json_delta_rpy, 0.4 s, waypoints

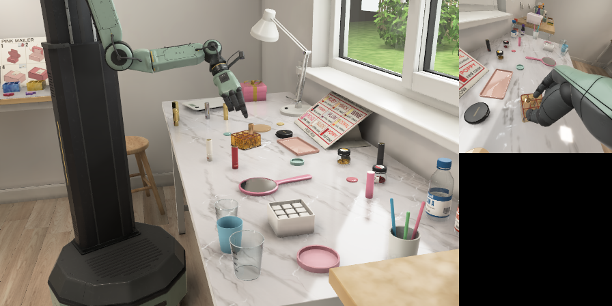R 402 399 119, 20 32 -93, 85 -53 0, 20, tips 19 29 148, 20 84 150, 8 53 89, -14 48 80. Base. Camera 1695 -602 553, -76 55 -34, 59 80 -3

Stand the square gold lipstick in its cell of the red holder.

{"arm": {"position": {"x": -75.0, "y": -2.0, "z": 4.3}, "rotation": {"roll": 2.0, "pitch": -1.3, "yaw": 28.4}, "thumb": {"thumb_x": 0.1, "thumb_y": -0.3, "thumb_z": 0.0}, "index": {"index_x": -0.3, "index_y": 0.0, "index_z": -0.4}, "middle": {"middle_x": -0.2, "middle_y": 0.0, "middle_z": 0.1}, "ring": {"ring_x": 0.0, "ring_y": 0.0, "ring_z": 0.1}}, "base": {"forward": 0.1, "left": 0.0, "turn_left": 0.0}}
